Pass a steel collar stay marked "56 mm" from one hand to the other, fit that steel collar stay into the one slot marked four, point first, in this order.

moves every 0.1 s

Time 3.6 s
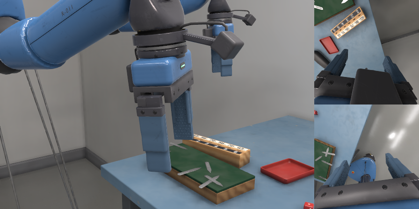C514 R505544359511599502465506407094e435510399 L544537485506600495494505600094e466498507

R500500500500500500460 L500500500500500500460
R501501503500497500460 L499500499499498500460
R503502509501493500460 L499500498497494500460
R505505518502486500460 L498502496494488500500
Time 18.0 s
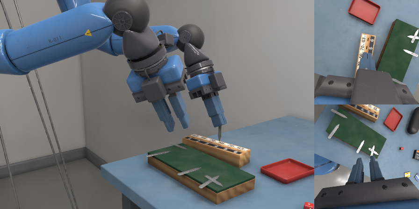C514 R511550408539589524591469472020e412513412 L539565455532590469430500428000e448507505

L500500500
L500502500
L500504500
L500504500
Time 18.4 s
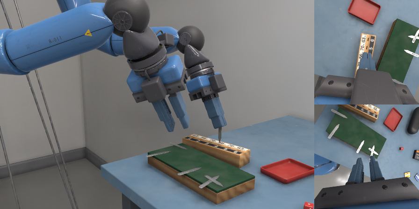C514 R511550408539589525591469472020e412513412 L540566455532590469430500428000e448507505

L499505500
L499505500
L500505500
L500504500
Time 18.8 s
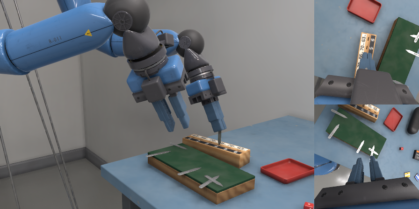C514 R511550408539589525591469472020e412513412 L540568455532590469430500428000e448507505

L500505500
L500505500
L500504500
L500504500
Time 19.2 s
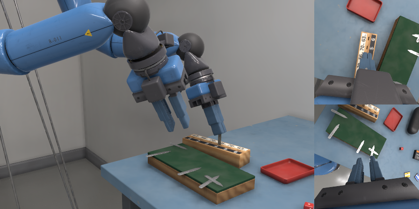C514 R511550408539589525591469472020e412513412 L540570455532590469430500428000e448507505

L500505500
L500505500
L500505500
L500505500
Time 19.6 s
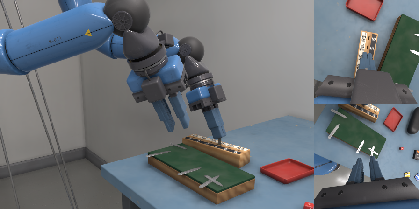C514 R511550408539589525591469472020e412513412 L540573455532590469430500428000e449506505

hold
L500501500
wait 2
L499501500500499500524
hold
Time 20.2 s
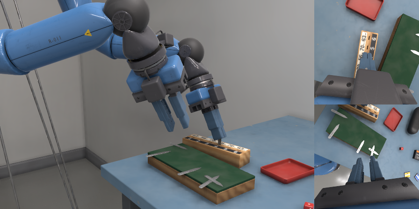C514 R511550408539589525591469472020e412513412 L540573455532590469431500428000e449506505

hold
hold
hold
hold
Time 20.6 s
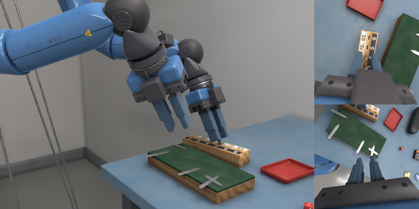C514 R511550408539589525591469472020e412513412 L539574455532590470431500428024e449506505

L500496501
L498492502
L495485505
L493477507
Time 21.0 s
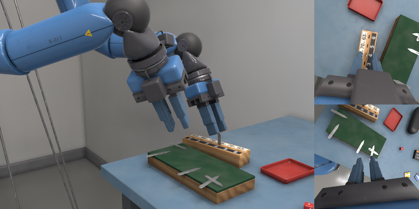C514 R511550408539589525591469472020e412513412 L538568456532590470431500428024e447507506

L491472508
L491471508
L492476507
L495483505
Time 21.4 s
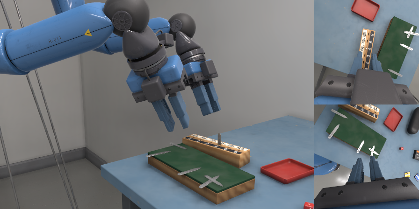C514 R510550408539589525591469472020e412513412 L534557459532590469431500428024e442509508

L497490503
L499496501
hold
hold
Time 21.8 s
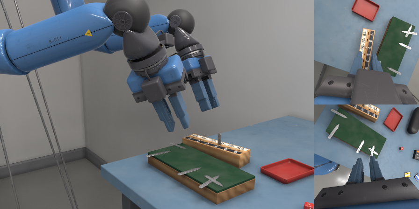C514 R511550408539589525591469472020e412513412 L534555460532590470431500428024e441509509

hold
hold
hold
hold
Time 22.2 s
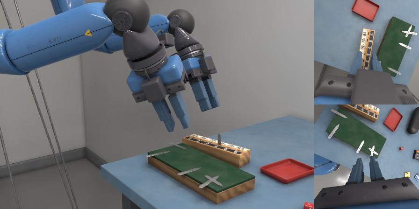C514 R511550408539589525591469472020e412513412 L534555460532590470431500428024e441509509

hold
hold
hold
hold
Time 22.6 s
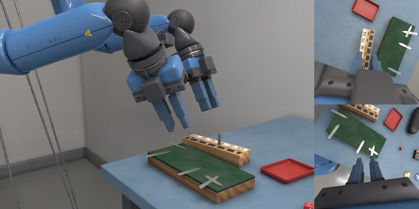C514 R511550408539589525591469472020e412513412 L534555460532590470431500428024e441509509

done
